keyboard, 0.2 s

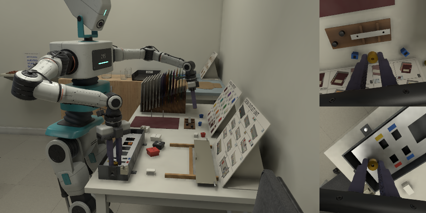R -176 521 1042, 1 100 0, 77 0 63, 24. L 231 467 1747, 18 98 -1, 10 0 99, 24. Base. Camera 579, 0 26 97, 100 -1 0

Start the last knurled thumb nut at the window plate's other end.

R> x24 L> a35 s33 q3 x24
